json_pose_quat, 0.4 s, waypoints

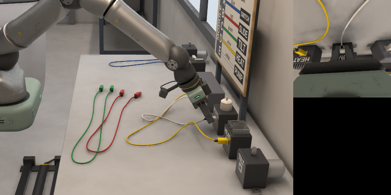R 719 -247 46, 51 -1 -86, 0 100 -1, 18. Base. Camera 409 -1505 643, 8 92 -39, 100 -8 3
{"arm": {"position": [0.719, -0.247, 0.046], "rotation": [0.263, -0.001, 0.965, -0.007], "gripper": 0.018}, "base": [0.000, 0.000, 0.000]}

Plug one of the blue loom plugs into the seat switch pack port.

{"arm": {"position": [0.716, -0.246, 0.049], "rotation": [0.263, -0.001, 0.965, -0.003], "gripper": 0.031}}
